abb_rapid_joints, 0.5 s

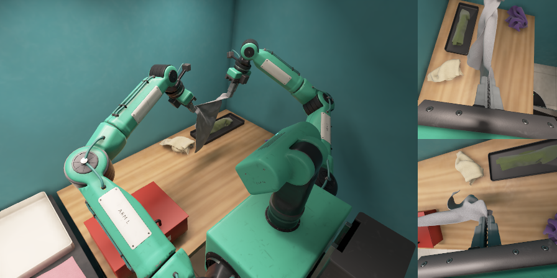R joints 117 62 -82 91 108 -104 35, 574 -389 341, 21 21 -96, 4 -98 -21, 3. L joints 111 7 -79 73 118 -75 -19, 579 -171 347, 0 -58 -82, -100 0 0, 2. Torso joints 543. Base. Camera -63 374 841, 56 -56 -61, -69 -72 3
T_ROB_R: MoveAbsJ [116.9,61.6,-82.3,90.9,108.1,-103.8,34.6], vmax, fine, tool0;
T_ROB_R: g_MoveTo 3.1;
T_ROB_L: MoveAbsJ [110.9,6.5,-79.1,72.9,118.1,-74.5,-18.7], vmax, fine, tool0;
T_ROB_L: g_MoveTo 1.9;
Set_torso [543.1];
Set_base [0.0,0.0,0.0];

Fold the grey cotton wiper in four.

T_ROB_R: MoveAbsJ [117.0,61.5,-82.2,90.9,108.1,-103.8,34.7], vmax, fine, tool0;
T_ROB_R: g_MoveTo 5.7;
T_ROB_L: g_MoveTo 2.5;
